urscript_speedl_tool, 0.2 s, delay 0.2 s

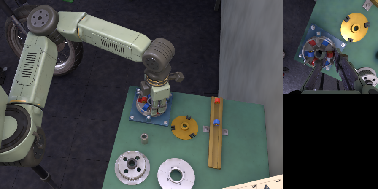R 36 772 500, 0 100 0, 33 0 -95, 24. Base. Camera 1694, -1 82 58, 100 1 0

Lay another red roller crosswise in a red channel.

speedl(in_tool([0.012, 0.010, -0.066, 0.00, -0.01, -0.09]), a=5)
rq_move(205)
set_base([0.000, 0.000, 0.00])
